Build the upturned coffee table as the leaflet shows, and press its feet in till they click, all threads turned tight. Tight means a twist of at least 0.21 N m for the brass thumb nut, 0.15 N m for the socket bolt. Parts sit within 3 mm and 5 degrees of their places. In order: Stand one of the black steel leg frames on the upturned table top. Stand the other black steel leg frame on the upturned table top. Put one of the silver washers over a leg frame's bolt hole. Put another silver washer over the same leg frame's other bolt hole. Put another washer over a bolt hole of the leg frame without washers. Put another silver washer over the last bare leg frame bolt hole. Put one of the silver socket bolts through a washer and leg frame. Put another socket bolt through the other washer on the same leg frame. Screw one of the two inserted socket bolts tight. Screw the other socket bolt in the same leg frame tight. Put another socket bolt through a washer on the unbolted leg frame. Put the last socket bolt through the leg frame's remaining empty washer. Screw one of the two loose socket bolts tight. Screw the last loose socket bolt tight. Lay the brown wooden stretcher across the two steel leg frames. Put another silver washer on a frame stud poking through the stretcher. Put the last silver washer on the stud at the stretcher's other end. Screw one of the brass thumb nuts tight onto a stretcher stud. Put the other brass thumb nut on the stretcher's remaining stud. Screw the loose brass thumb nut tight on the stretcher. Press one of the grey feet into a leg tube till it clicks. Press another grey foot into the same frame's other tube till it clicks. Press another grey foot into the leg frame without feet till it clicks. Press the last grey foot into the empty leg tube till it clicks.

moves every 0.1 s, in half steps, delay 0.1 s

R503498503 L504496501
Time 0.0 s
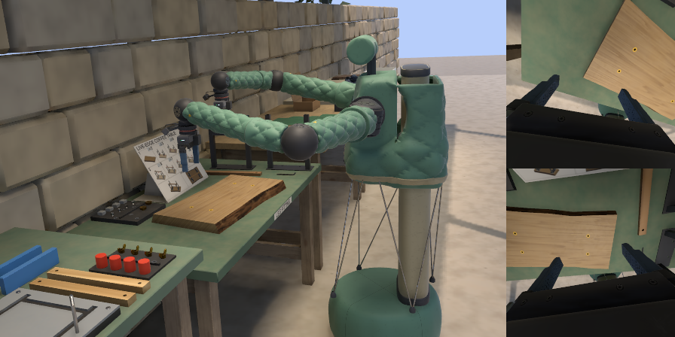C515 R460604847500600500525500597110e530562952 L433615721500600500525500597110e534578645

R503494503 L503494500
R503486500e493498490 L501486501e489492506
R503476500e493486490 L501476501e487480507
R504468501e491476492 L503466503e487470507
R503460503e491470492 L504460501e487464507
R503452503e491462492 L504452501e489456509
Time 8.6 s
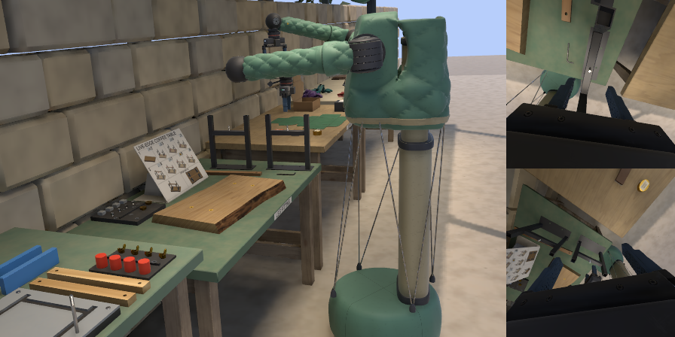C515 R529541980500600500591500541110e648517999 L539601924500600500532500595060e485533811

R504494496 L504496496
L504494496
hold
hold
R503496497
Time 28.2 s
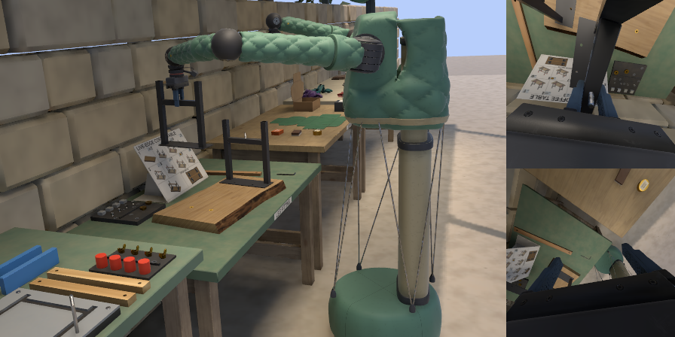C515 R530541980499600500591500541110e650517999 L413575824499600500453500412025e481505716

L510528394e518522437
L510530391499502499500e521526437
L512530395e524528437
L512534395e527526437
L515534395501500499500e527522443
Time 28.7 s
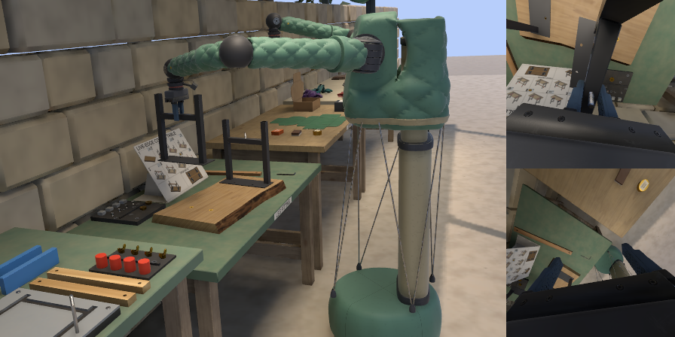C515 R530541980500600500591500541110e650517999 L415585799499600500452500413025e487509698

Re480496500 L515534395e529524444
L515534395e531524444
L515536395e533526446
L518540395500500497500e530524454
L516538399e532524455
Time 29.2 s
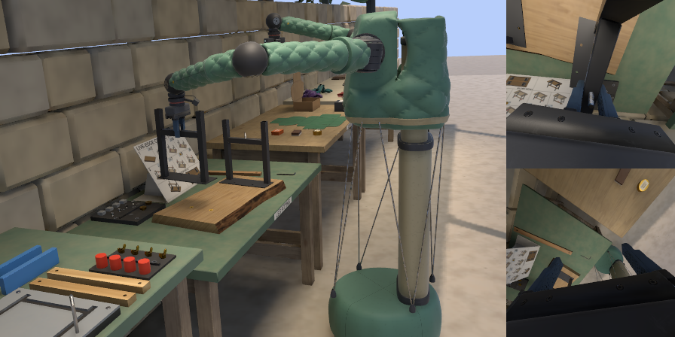C515 R530541980500600500591500541110e650517999 L419599769500600500451500413025e501516675

L515540398499500499500e532522458
L518542401e530520463
L516546405e529522467
L515544409e528524468
L513540429e515522481
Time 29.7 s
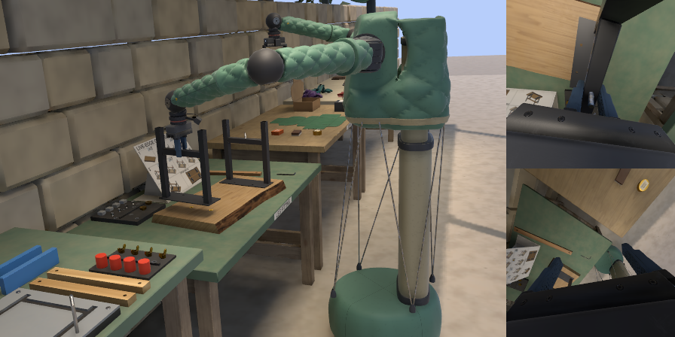C515 R530541980500600500591500541110e650517999 L422614744500600500450500413025e513522661

L512532453500500497500e504516496
L505514480e494508506
Le490504510
hold
L504484501
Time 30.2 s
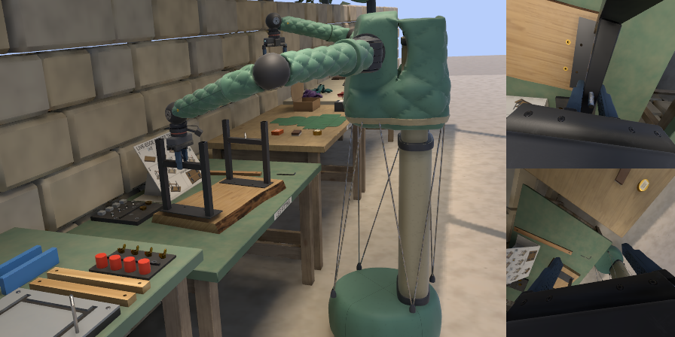C515 R529541979500600501591500541110e650517999 L423620737501600500450501413025e515524659

hold
hold
L504486501
hold
hold
L503486503
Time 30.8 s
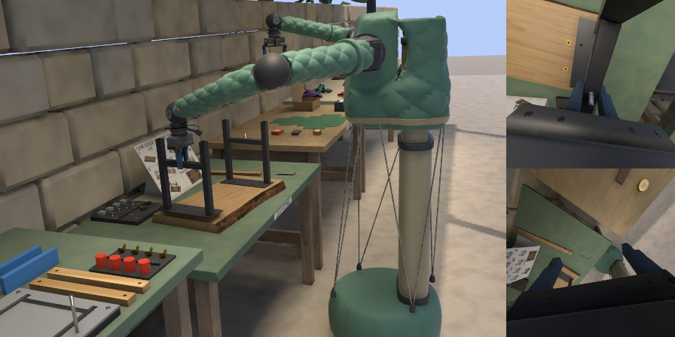C515 R530541979500600501591500541110e650517999 L423620737501600500451501413025e515524659

hold
hold
hold
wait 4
L513490521
L524494542e476498522
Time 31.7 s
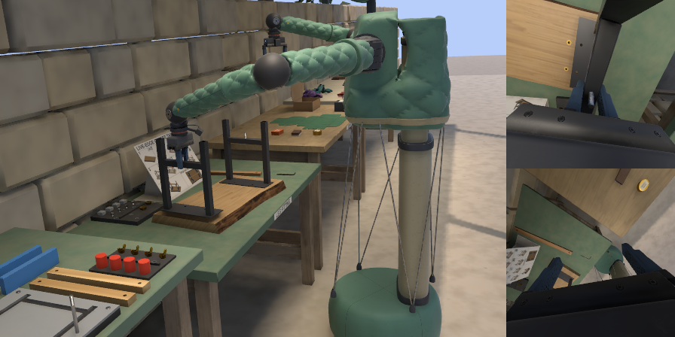C515 R530541979500600501591500541110e650517999 L423620738501600500451500413025e515524659

L528496552500502500500e474498527
L524494545500502500500e476504525
L516494529e481506520
L509496511e485506516
L503494497e488504513
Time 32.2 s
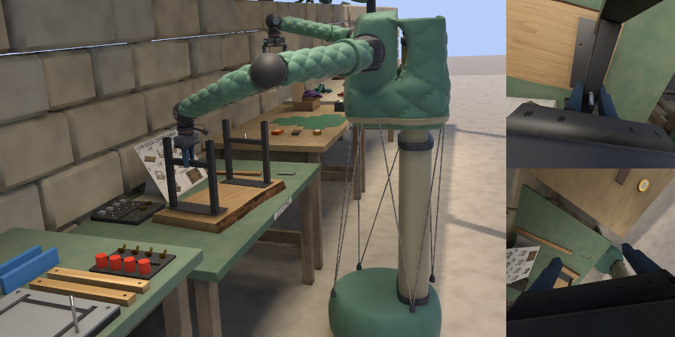C515 R530541980500600500591500541110e650517999 L428622748501600500450500413025e512525662

L501492496e488504513
L501492499e488504513
L503492500e488502513
L503492500e488502513
L503492500e486502514
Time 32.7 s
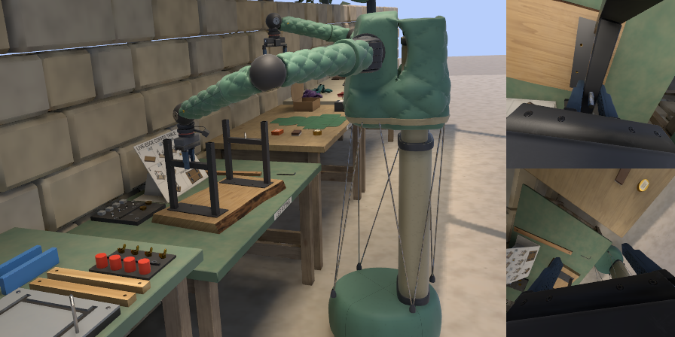C515 R530541979500600500591500541110e650517999 L428624748501600500450500413025e512525662

Le486502514
hold
hold
L501486499
L503482500
hold
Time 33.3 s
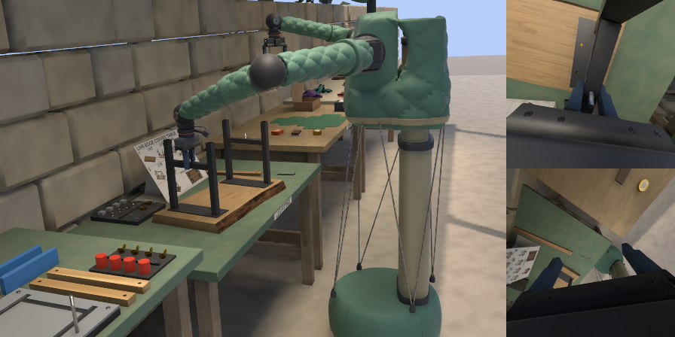C515 R530541980500600500591500541110e650517999 L428624748501600500450500413025e512525662

L504484501500498500500
hold
L504488501
L501490501
L503492500
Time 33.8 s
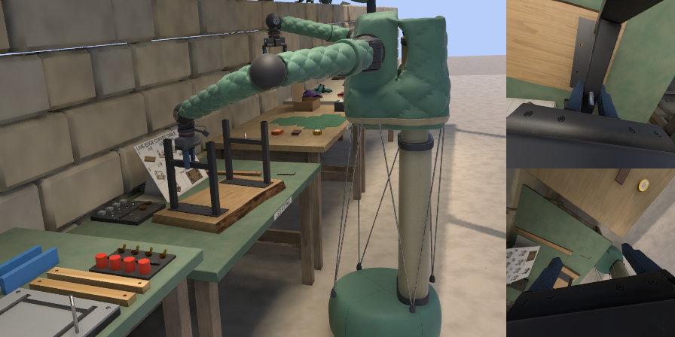C515 R530541980500600500591500541110e650517999 L429623748501600500451500413025e512525662

L503492500
L503494500
hold
hold
hold
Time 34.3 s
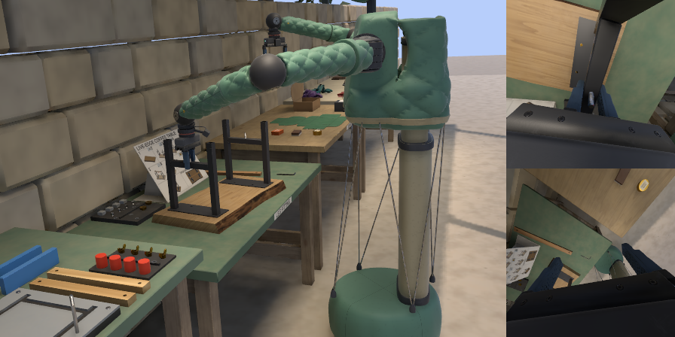C515 R530541980500600500591500541110e650517999 L429624748501600500451500413025e512525662

L501504499501500501535
hold
hold
hold
L503500497
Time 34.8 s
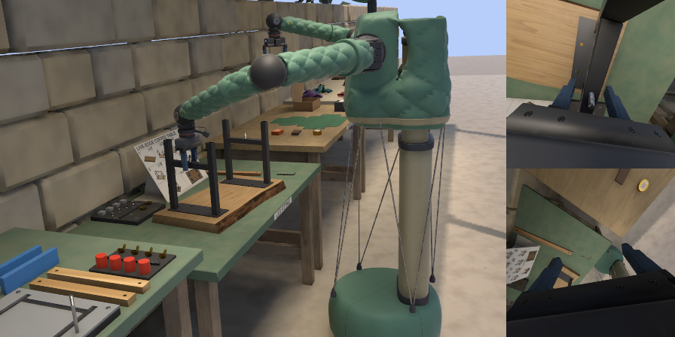C515 R530541980500600500591500541110e650517999 L429625749500600500451500413060e512526663

hold
L503486497
L503464497
L503448500e493484504
L503446500e496482504
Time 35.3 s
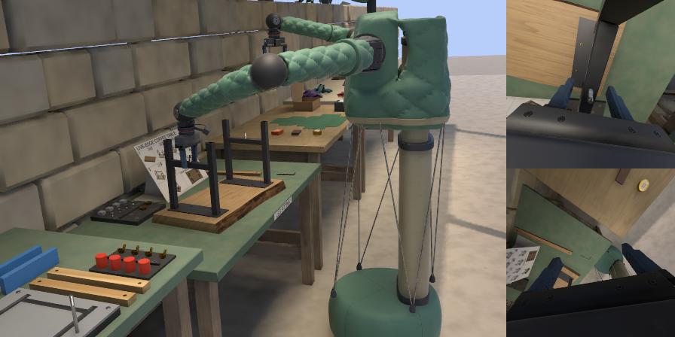C515 R530541980500600500591500541110e650517999 L429620748500600500451500413060e512525662

L503440500e497482503
Re486494500 L503424497e499478501
L501408496e501476499
Re484502502 L501400496e501474501
L501394499e499466504
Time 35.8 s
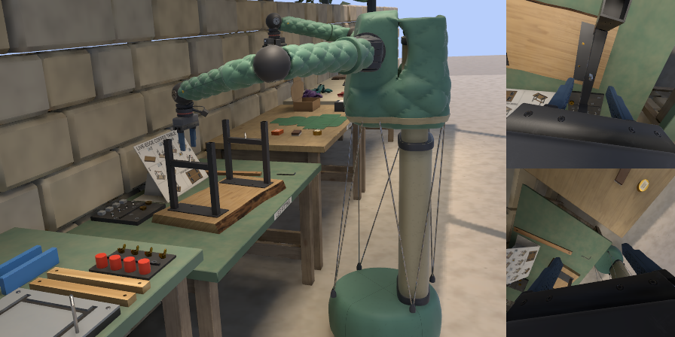C515 R530541980499600500591500541110e650516999 L429598748500600500451500413060e516516659

L503398500
L500404500
L501436499
L501462499
hold
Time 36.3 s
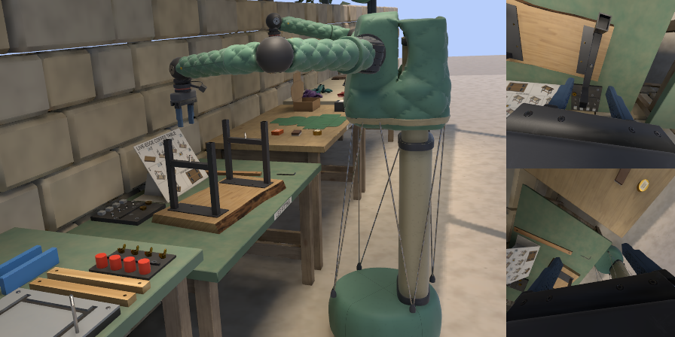C515 R530541980500600500591500541110e650517999 L429579749500600500451500413060e517512658

hold
hold
hold
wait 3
L500500497
hold
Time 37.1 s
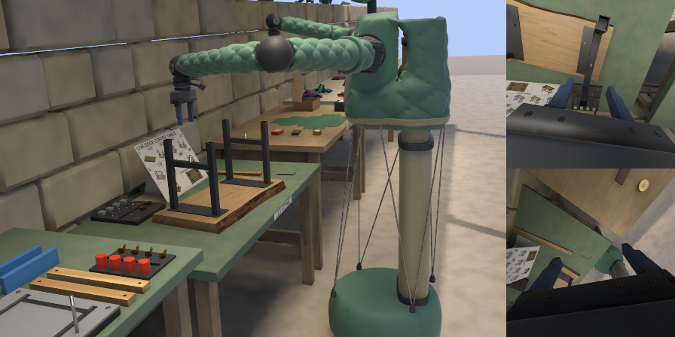C515 R530541980500600500591500541110e650517999 L429578748500600500451500413060e517511658

hold
hold
B500501499
B498505496
B496511491
B495517487
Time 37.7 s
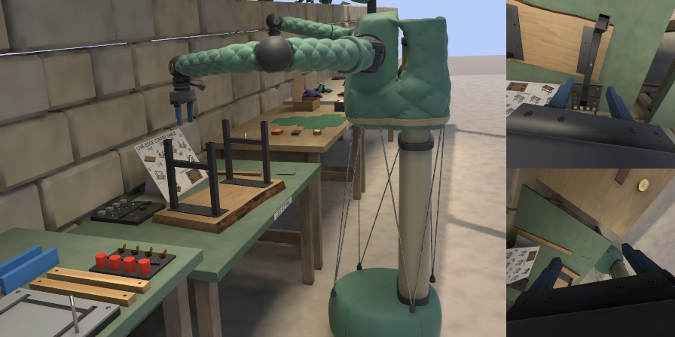C515 R531542980500600500592500540110e652517999 L428579749500600500450500413060e516512657

B494523482
B492529478
B490535474
L503498497 B488540470
B487544465
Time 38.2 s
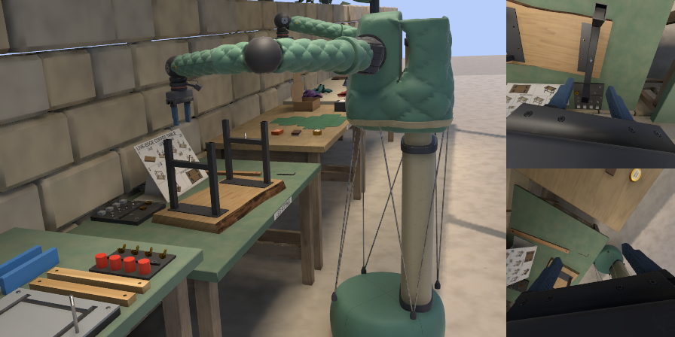C515 R545541972500600500594500533110e669517989 L424579750500600500443500418060e503512651

B487549462
B486552460
B485556456
B484558454
B484562453
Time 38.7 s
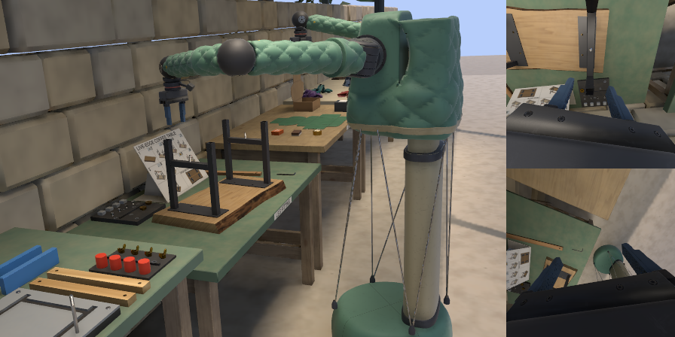C515 R569541956500600500598500518110e695517953 L417578755500600500432500427060e479512645

B483563452
B482566449
B482566448
B483567448
B483566449
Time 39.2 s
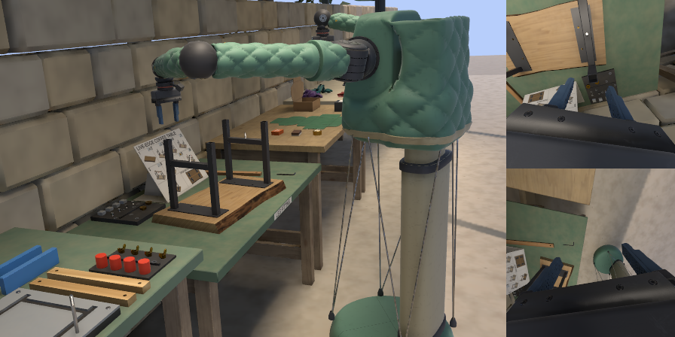C515 R596541931500600501600500500110e719517905 L409578762500600500419500441060e449512643

B483566449
B483565450
B484561453
B484561453
B485556456
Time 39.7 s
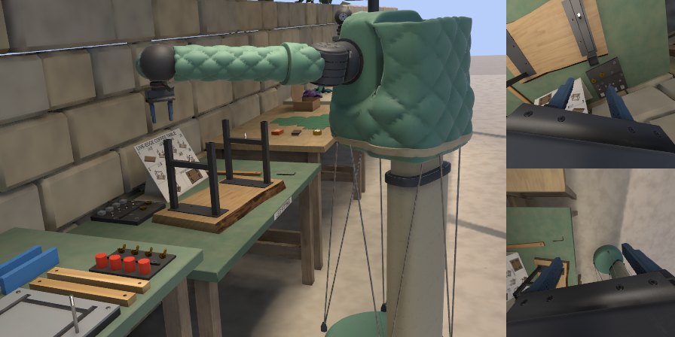C515 R616541903500600501598500482110e733517855 L402579770500600500410500457060e420512645

B485554458
B486549462
B487546464
B489541468
B490536472
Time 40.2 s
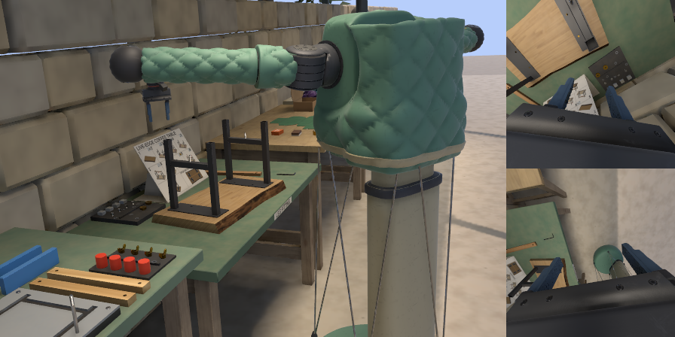C515 R629541877500600501595500468110e737517815 L397579777500600500405500470060e399512651

B491531476
B493524481
B494519485
B496513490
B498507495
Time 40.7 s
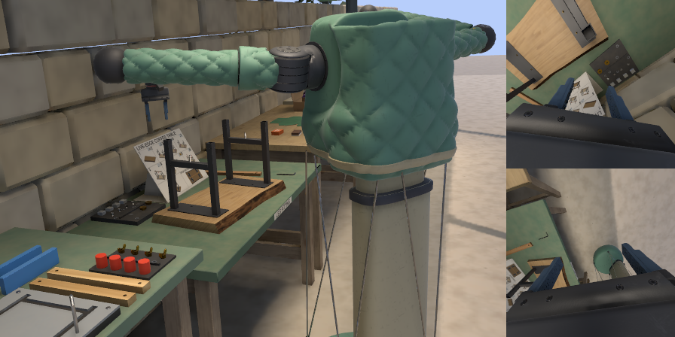C515 R634541864500600501592500461110e737517795 L395579781500600500403500477060e389512655

hold
hold
hold
hold
hold
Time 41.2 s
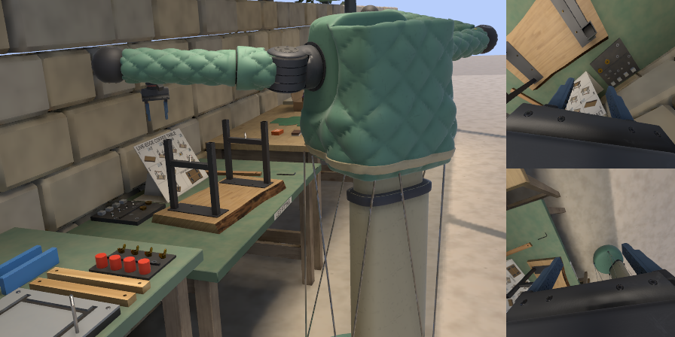C515 R635541863500600501592500460110e737517795 L396579782500600500403500478060e389512655

hold
hold
hold
hold
hold
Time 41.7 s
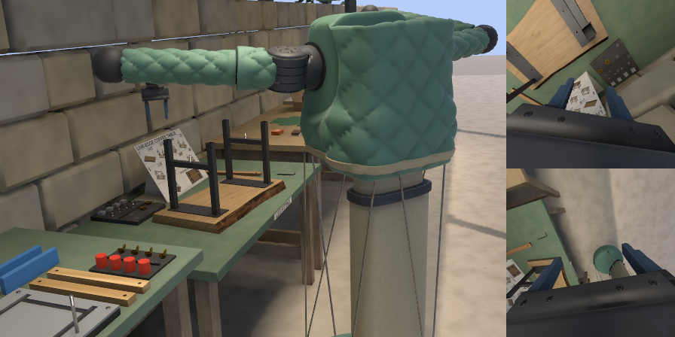C515 R635541863500600501592500460110e737517795 L396579781500600500403500478060e389512655

L497518494500500500462
L494542492
L488574483500498500500
L480594478500496500500e499526504
L471606469500494500500
